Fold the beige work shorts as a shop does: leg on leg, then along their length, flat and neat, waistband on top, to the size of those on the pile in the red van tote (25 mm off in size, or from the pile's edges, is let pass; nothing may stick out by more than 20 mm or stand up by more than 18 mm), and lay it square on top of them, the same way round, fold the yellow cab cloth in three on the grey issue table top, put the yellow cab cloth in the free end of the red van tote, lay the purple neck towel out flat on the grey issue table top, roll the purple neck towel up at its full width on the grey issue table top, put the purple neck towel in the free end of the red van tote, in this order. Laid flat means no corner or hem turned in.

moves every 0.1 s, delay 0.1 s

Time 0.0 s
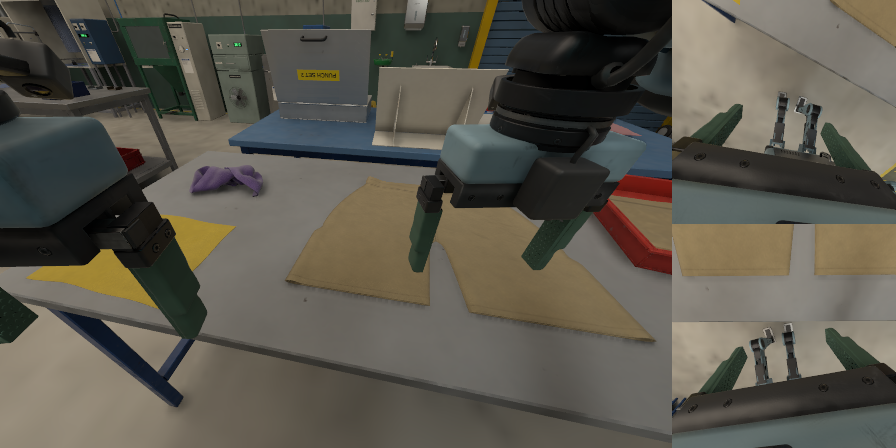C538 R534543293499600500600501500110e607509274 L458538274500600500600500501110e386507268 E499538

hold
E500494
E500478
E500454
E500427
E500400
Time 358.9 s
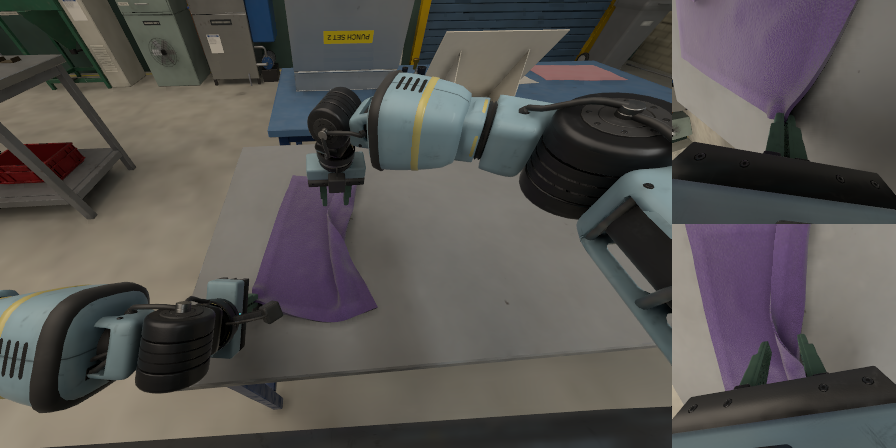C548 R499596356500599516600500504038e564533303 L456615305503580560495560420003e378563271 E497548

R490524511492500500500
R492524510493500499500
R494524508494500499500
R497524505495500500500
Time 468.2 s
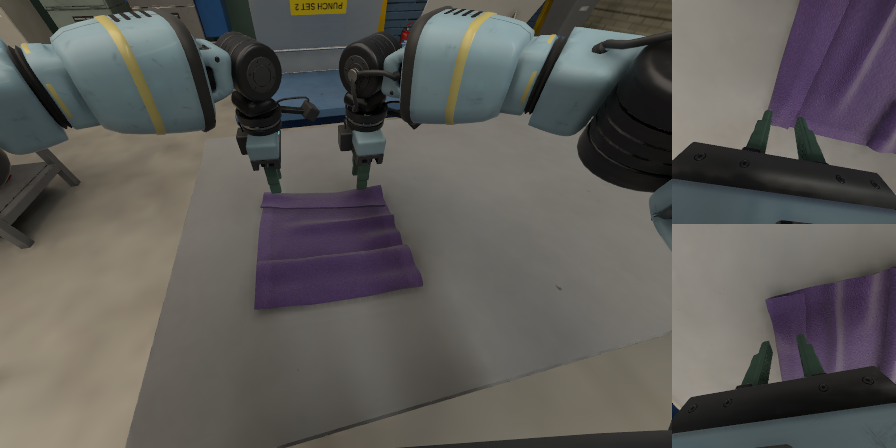C548 R513580356500600505513505401035e568519298 L468579352499600505513505401032e417520291 E497548

R503515505491501499500 L503515509491500499500
R503517504493500499500 L503517507493500499500
R502519503496500499500 L502519505496500499500
R501518502498500499500 L501519503498500500500e508510501
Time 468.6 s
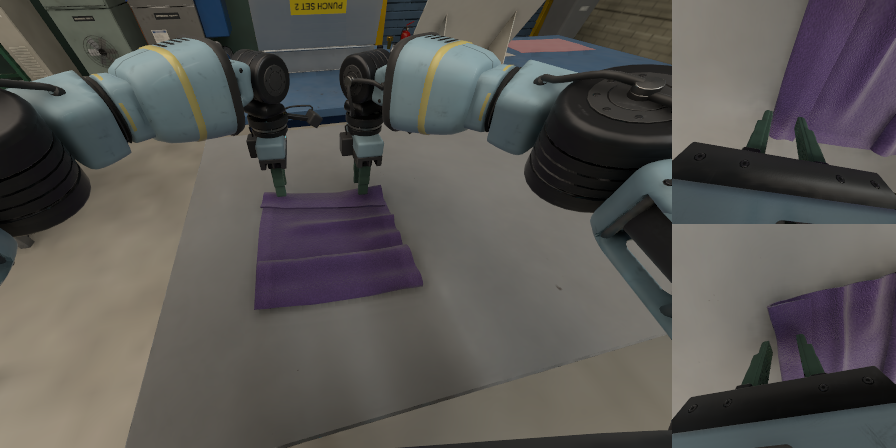C548 R514587358500600492513492401035e559527300 L469587356501600492513492401032e427527295 E497548

R501515501 L500516501e504506501
R501509500 L500509500e500504500
Le499501500
hold
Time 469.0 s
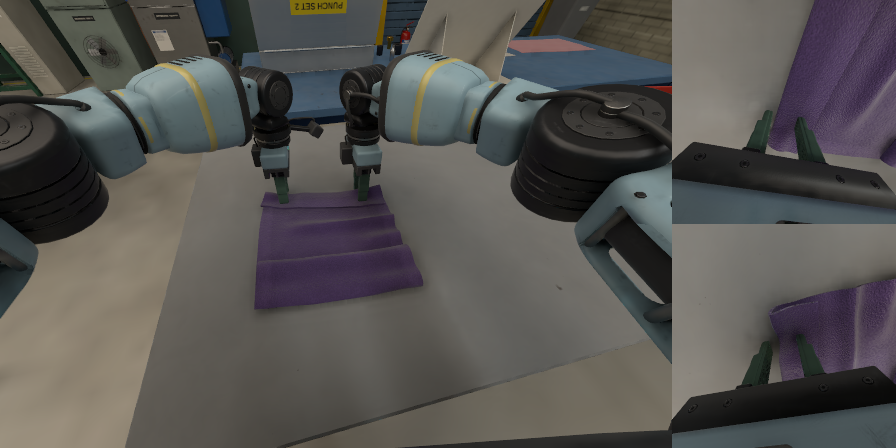C548 R514591358501600491513491401035e557530300 L469591356501600491513491401032e430531295 E497548

hold
R500502500500500500492 L500502500500500500492
hold
L500502500499500500492
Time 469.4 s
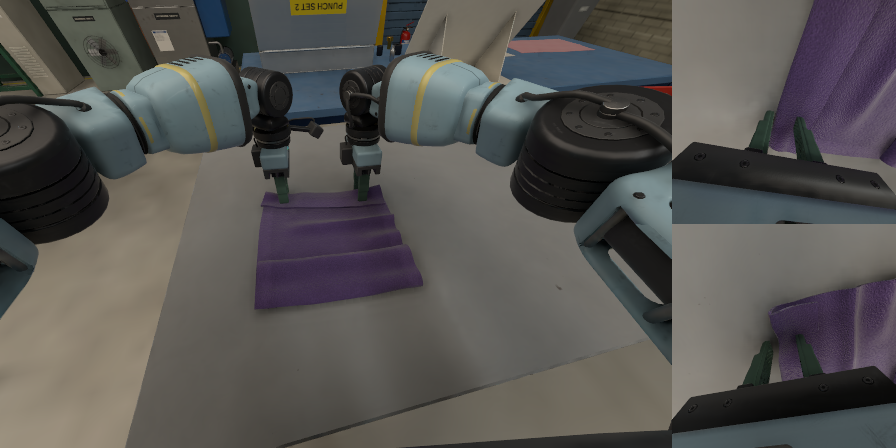C548 R514591358501600491513491401028e557531300 L469592356501600491513491401025e430531295 E497548

R500502501499500499492 L500502500499500500492
L500503500499500500492
R500503500499500500492 L499503500499500500492
hold
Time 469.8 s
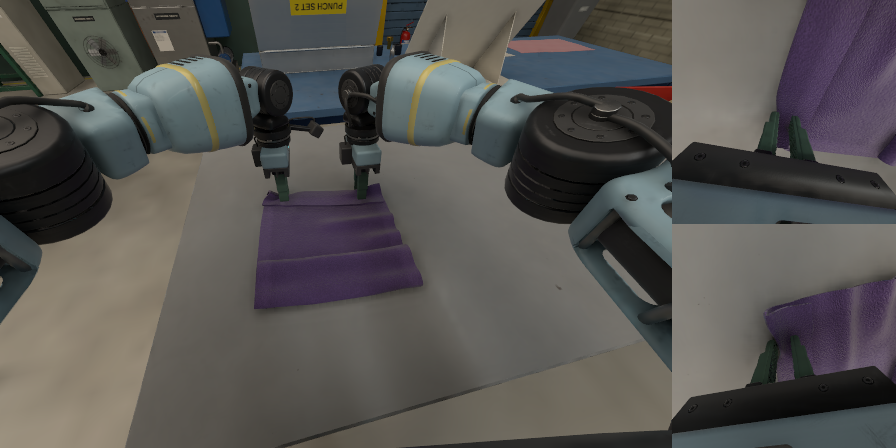C548 R514591358502599489513489401015e556531300 L469591356501599490512490401013e431531295 E497548

R500503500499500500494 L500503499499500500495
hold
R500503500 L499503499499500500496
hold
